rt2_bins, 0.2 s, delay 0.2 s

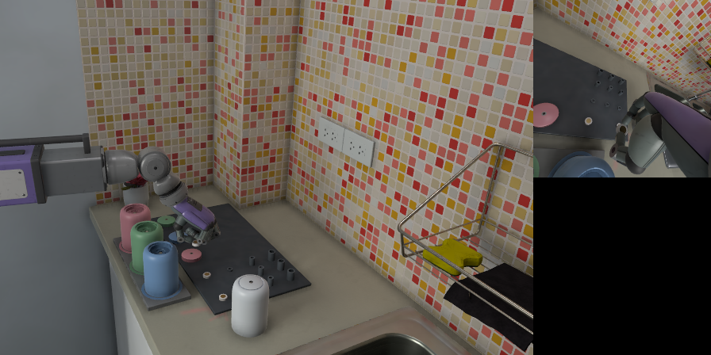R 617 -344 131, -8 8 -99, 70 -70 -12, 0, tips 17 33 104, 18 62 104, 7 32 73, -8 28 67, -17 30 59. Base. Camera -36 -1105 746, 70 59 -40, 66 -75 5

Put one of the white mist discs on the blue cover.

0 113 141 124 129 127 110 255 128 128 128 128 128 128 128 128 128 128 128 128 128 128 128 128 128 128
